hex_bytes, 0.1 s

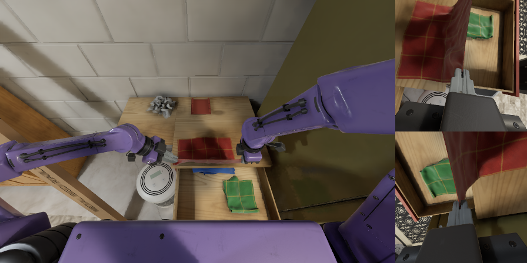R 198 518 226, 10 100 0, 0 0 100, 2. L -100 509 225, 61 79 0, 0 0 -100, 2. Base. Head 0 54. Camera 1530, 0 81 58, 100 0 0

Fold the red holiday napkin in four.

7F68A97FB800800800F157FD75F802800800800FEE800800800800800
